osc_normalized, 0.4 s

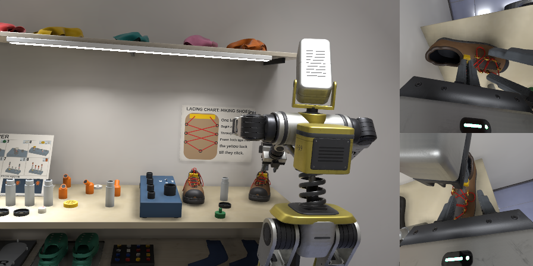R 486 -21 149, 67 -5 -75, -8 -100 -1, 50. L 543 -28 143, 0 0 -100, -92 40 0, 4. Base. Camera -1269 656 554, 98 -17 -13, -17 -98 6

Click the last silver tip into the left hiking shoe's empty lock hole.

[0.000, 0.000, 0.000, 0.000, 0.000, 0.000, 0.10, -0.001, 0.001, -0.049, 0.000, 0.000, 0.000, 0.99, 0.000, 0.000, 0.000]
